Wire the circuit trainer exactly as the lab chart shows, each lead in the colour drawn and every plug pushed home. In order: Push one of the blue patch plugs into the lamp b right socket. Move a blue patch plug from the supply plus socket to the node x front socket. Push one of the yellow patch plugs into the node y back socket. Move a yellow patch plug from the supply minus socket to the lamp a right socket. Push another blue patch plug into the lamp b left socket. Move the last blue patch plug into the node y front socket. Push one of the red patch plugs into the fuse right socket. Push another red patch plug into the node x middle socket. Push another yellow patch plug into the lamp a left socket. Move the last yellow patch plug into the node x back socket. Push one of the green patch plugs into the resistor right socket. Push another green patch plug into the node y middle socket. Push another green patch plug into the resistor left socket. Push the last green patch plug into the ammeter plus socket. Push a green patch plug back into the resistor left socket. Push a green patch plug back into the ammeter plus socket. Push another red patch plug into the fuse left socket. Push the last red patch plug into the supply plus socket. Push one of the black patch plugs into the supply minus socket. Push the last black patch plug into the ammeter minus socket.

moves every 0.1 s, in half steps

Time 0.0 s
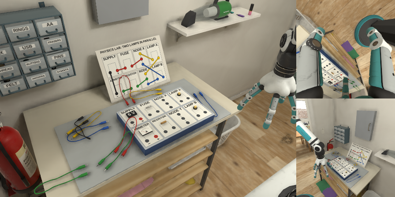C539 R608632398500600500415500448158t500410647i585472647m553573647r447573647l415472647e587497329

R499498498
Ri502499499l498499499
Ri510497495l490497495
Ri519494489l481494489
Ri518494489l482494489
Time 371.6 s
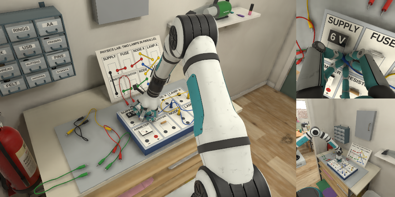C539 R497691448471596500596529498036t500474633i512496640m515521633r485521633l488496640e529558379

hold
R501500498
R501502498
R501504498
R501506498
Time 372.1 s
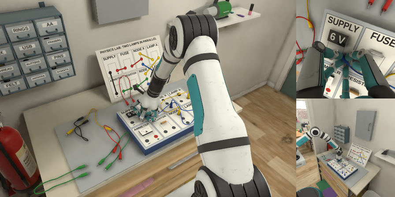C539 R497692448471596501596529498036t500474633i512496639m515521633r485521633l488496639e529558379

hold
R501506498500498500500
hold
R501506498500500500500
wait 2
Ri490504496l509503497
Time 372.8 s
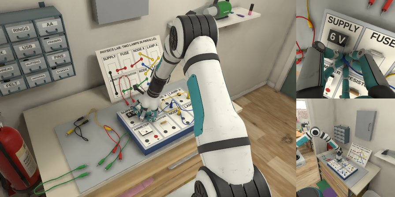C539 R497692448471596501596529498036t500474633i512495639m515521633r485521633l487496639e529558379

Ri489504494l510504496
hold
Ri491503494l509503496
hold
R502508499
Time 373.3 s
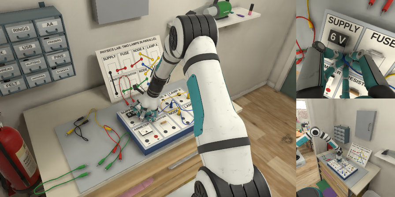C539 R497691448471596500596529498036t500474633i510497639m515521633r485521633l488497640e529558379

Ri491502495
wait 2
R502498499
R502488499
R501472498
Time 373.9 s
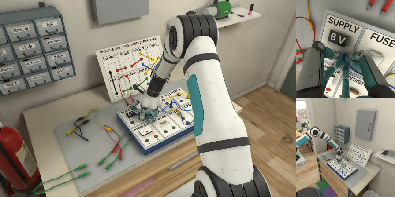C539 R497691449471596500596529498036t500474633i510497640m515521633r485521633l488497641e529557379

R501456498
R501448498
R501454498
R502470499
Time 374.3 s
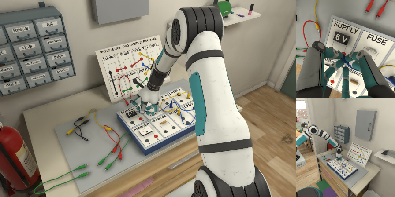C539 R497681448471596501596529498036t500474633i510498640m515521633r485521633l488498641e530552375

hold
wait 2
Rm501501504r499501504
hold
Rm501501504r499501504
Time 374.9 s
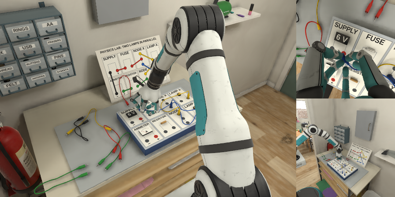C539 R497680449471596501596529498038t500474633i510498640m516522636r484522636l488498641e530551374

Rm501502504r498502504
Rm502503504r498503504
Rm502503504r498503504
Rm502503504r497504504
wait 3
Rm503504504r497504504
hold
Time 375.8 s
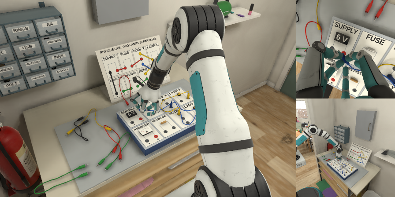C539 R497680449471596501596529498047t500474633i510498640m520528644r479528644l488498641e530551374

hold
hold
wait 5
Rm495494502r505494502
hold
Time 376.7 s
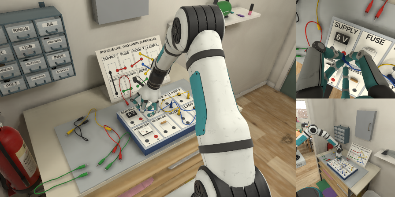C539 R497680449471596501596529498050t500474633i510498640m521529648r479530648l488498641e530551374

Rm495494502r505494502
Rm495493501r504493501
Rm495493501r504493501
Rm495493501r504493501
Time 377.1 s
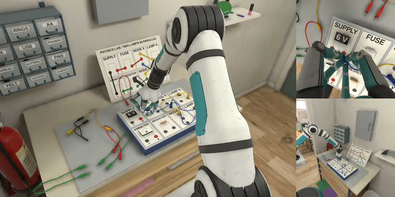C539 R497680449471596501596529498037t500474633i510498640m515522650r484522650l488498641e530551374

Rm495493500r505494500
hold
hold
hold
hold
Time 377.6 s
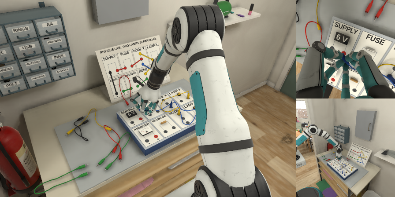C539 R497680449471596501596529498028t500474633i510498640m511516650r488517650l488498641e530551374

Rm493491497r506492498
hold
Rr506491497
Rm496493497r504494498
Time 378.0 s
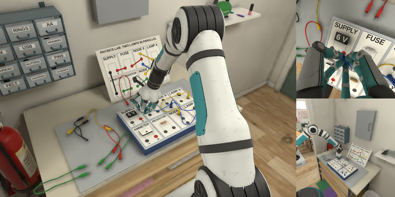C539 R497680449471596501596529498019t500474633i510497640m507510649r492511649l488498641e530551374

Rm494490495r507491496
Rm492488492r508490495
hold
hold
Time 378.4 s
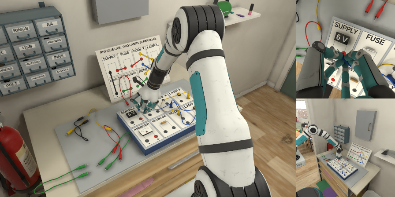C539 R497680449471596501596529498015t500474633i510495640m507507648r493508649l488496641e530551374

Rm496498497r503497496
Rm494498496r503498497
Rm492497495r504498497
Rm490495494r507495495
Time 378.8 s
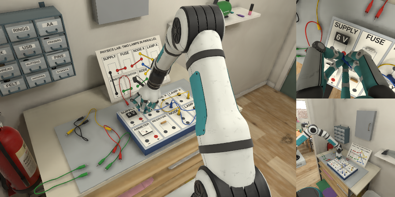C539 R497680449471596501596529498017t500474633i510496640m506509647r493510648l488497641e530551374

Rt500500507i507498500m489492493r509492493l494498499
Rt500509505m488491492r511489491l493497500
Rt500510505i508498500m489491493r511488491l493497500
Rt500510503i510497502m496497498r506495497l491497500
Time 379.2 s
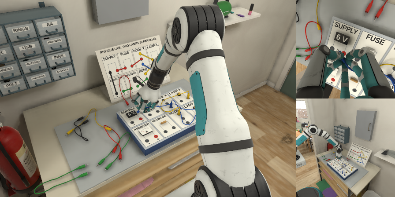C539 R497680449471596501596529498005t500481639i516494640m504503645r494504645l481494641e530551374

Rt500510503i506498503m500502501r503501500l496499501
Rt500510502i502499502m500503501r502502500l499500501
Rt500510502m500502501r502501500
Rt500507503m500502501r503498499l502501501
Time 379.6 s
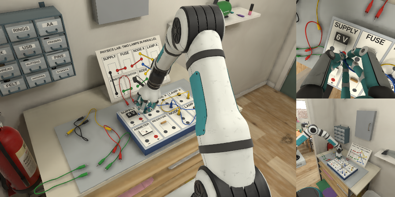C539 R497680449471596501596529498006t500488645i520493642m505507647r493510648l479493642e530551374

Rt500497505r504495497
Rt500488505m499500499r506490494
Rt500484502m498498499r507487492
Rt500489498m498499499r505490494
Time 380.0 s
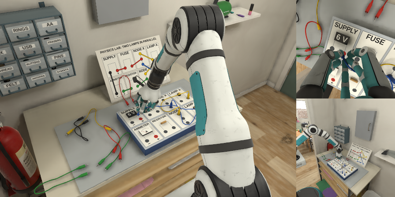C539 R497680449471596501596529498009t500478650i520493642m506507647r495504646l480494642e530551374

Rm498500499r502499499
Rt500503497m498499499r500505502
Rt500510497r499506503
Rt500508499
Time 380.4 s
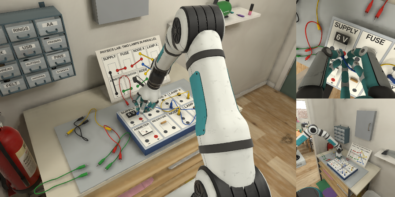C539 R497680449471596501596529498009t500479646i520493642m507508648r495503645l480494642e530551374

Rt500503500r500504502
Rt500511500i493503500m496497497r502501499l508502500
Rt500512500
Rt500512499i493503500r502500499l508502500
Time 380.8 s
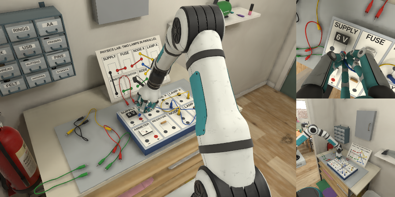C539 R497680449471596501596529498005t500488648i515495642m507508647r494506646l485495643e530551374

Rt500514496i492503500m497497498l508502500
Rt500517494i492503500l508503500
Rt500519491i492503499r504496497l508503499
Rt500518489i492502499r507492494l508503499
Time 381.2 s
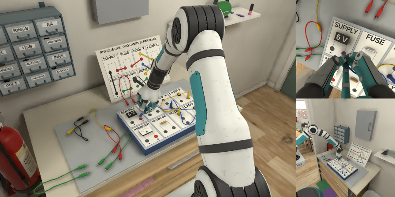C539 R497680449471596501596529498003t500496647i511498644m505509647r494512649l491498644e530551374

Rt500515487i492501499r509486491l508502499
Rt500508491i494500500r508485491l508501499
Rt500502496i495499501l507501499
Rt500500499i495499500l504500499
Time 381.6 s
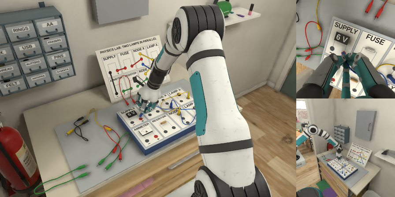C539 R497680449471596501596529498003t500493646i511498647m506509648r495510648l491497648e530551374

Rt500501500l504501498
Rt500501500l505502496
Rl506503495
Rl507505495
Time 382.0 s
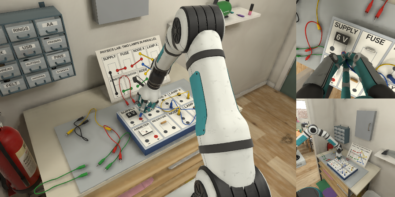C539 R497680449471596500596529498003t500491647i511496648m506508647r496508647l492496646e530551374

Rt500505497l509506493
Rt500507496l510508493
R499502496500500494500
R497504497501500487500t500503499l501501500
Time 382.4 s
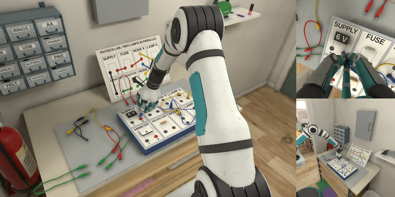C539 R497681448474596501596526498002t500492646i510497648m507508648r498509647l494498645e530551374

R493504496500500484500t500504498i494502497m496495497l502500500
R492504492499500482500t500505497i491503494m493492494
R487504489499500482500t500507496i487504492m491492494l503501499
R486504485499500482500t500509495i485505490m489489491l504501498
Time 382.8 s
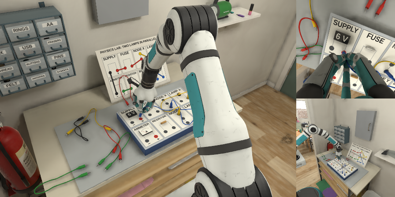C539 R495680448486599501599514498002t500492646i509497647m506508647r497508646l493497646e525551373

R483504484499500482500t500510494i484506489m488488490l505502498
R485506483499500482500
R490506488499500488500
hold
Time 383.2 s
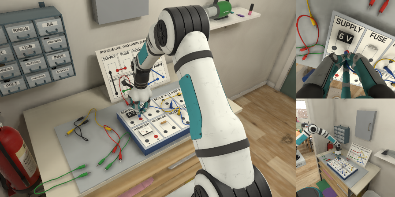C539 R493680445496600500600504498001t500492646i508497646m505508647r497508647l492498647e521551372

hold
R501508498
R501506498
R510486497
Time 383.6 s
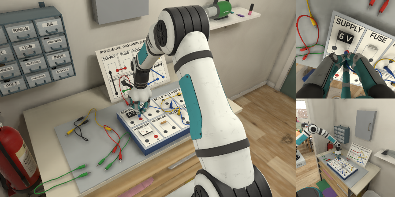C539 R493679445496600500600504498001t500492646i508497646m505508647r497508647l492498647e521551372

R522460496
R533432499
R541414497500502500500
R551410498499502498500
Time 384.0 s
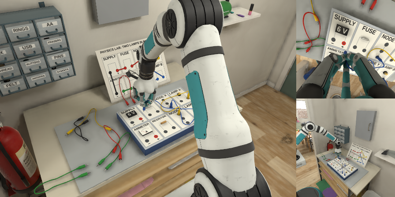C539 R500665445496600500600504497001t500492646i508497646m506508647r497508647l492498647e525544366

R560414498499502498500
R566420498499502498500
R572424497499502498500
R576428498
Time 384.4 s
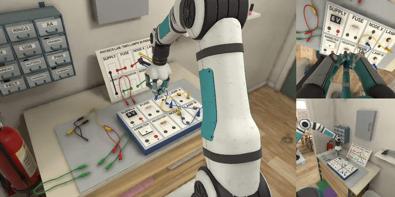C539 R514648445497600500600503496001t500492646i508497646m506508647r497508647l492498647e532536358

R578430497499502498500
R580430497
R582434496499502498500
R585452491499504498500
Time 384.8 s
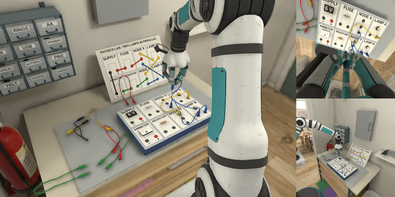C539 R532634444498600501600502494001t500492646i508497646m506508647r497508647l492498647e539531351

R589480486
R584520481499502498500
R569558479499502498500
R549584480499502498500
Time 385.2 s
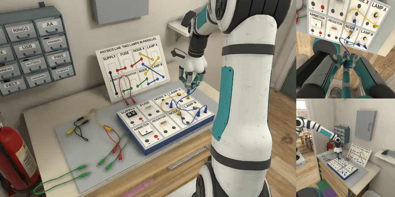C539 R548641440499600500600501493001t500492646i508497646m506508647r497508647l492498647e545530350

R533594485499502498500
R520596490
R509596495501502498500
R503586497
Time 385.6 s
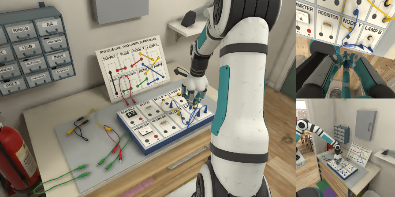C539 R551660439500600500600500491001t500492646i508497646m505508647r497508647l492498647e547535358

R500574500
R498558501
R498544501
R500524500
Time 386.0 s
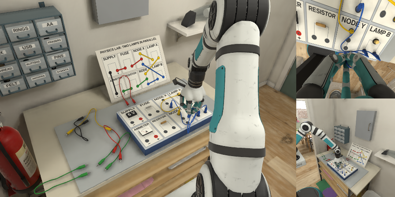C539 R551674440500600500600500491001t500492646i508497646m505508647r497508647l492498647e547541365

hold
hold
R501504498
R502510499
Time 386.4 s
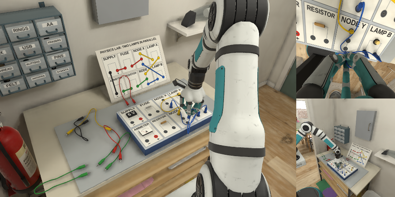C539 R551675440500600500600500491001t500492646i508497646m505508647r497508647l492498647e547542366

R502516499
R502516499
R501510498
R501504498
